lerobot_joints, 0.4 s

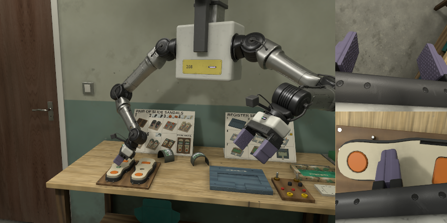R joints 18 49 -78 100 -3 -80 -51, 326 -348 71, 39 -49 -78, -79 -62 0, 0. L joints 30 57 -32 94 80 -58 151, 565 376 354, 45 -45 -77, -71 -71 0, 94. Torso joints 596. Base. Camera 1224 532 576, -83 -53 -19, -54 84 1
{"right_j1.pos": 17.8, "right_j2.pos": 48.6, "right_j3.pos": -78.4, "right_j4.pos": 100.2, "right_j5.pos": -3.5, "right_j6.pos": -80.1, "right_j7.pos": -51.5, "right_grip.pos": 0, "left_j1.pos": 30.2, "left_j2.pos": 57.2, "left_j3.pos": -32.4, "left_j4.pos": 93.9, "left_j5.pos": 80.4, "left_j6.pos": -58.2, "left_j7.pos": 150.7, "left_grip.pos": 100, "t1.pos": 595.8, "forward.pos": 0.0, "left.pos": 0.0, "turn_left.pos": 0.0}

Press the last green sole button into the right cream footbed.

{"right_j1.pos": 10.6, "right_j2.pos": 58.1, "right_j3.pos": -70.4, "right_j4.pos": 107.9, "right_j5.pos": 8.8, "right_j6.pos": -79.7, "right_j7.pos": -36.3, "right_grip.pos": 16, "left_j1.pos": 30.3, "left_j2.pos": 57.2, "left_j3.pos": -32.4, "left_j4.pos": 93.9, "left_j5.pos": 80.4, "left_j6.pos": -58.2, "left_j7.pos": 150.7, "left_grip.pos": 100, "t1.pos": 596.0, "forward.pos": 0.0, "left.pos": 0.0, "turn_left.pos": 0.0}
